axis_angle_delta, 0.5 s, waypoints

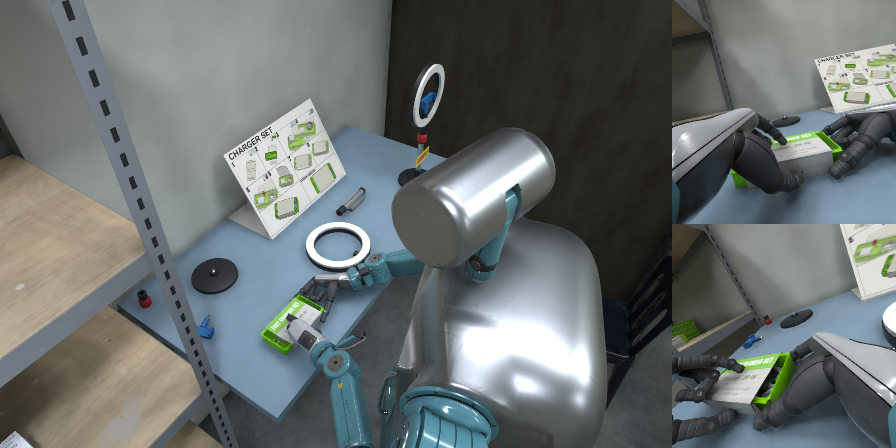R 420 -234 9, 26 89 -39, 96 -28 0, 60, tips 16 -3 126, 16 100 126, 6 45 63. L 408 -163 27, 34 -61 -72, -90 3 -44, 29, tips 15 -20 124, 17 -83 125, 7 -45 64. Base. Camera 71 495 1037, 26 -70 -67, -94 -33 -1

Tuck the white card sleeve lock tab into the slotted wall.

right position: 0.0 0.1 -0.3; rotation: -0.38 -0.15 0.91 0.7; gripper: 4.5; thumb: -0.4 0.8 0.1; index: 0.1 -1.1 0.2; middle: 0.0 0.0 0.0
left position: -0.3 0.1 -1.6; rotation: 0.19 0.98 0.00 5.5; gripper: 3.6; thumb: 0.0 0.9 0.0; index: -0.2 0.3 0.0; middle: 0.0 0.1 1.0
base: 0.0 0.0 0.0
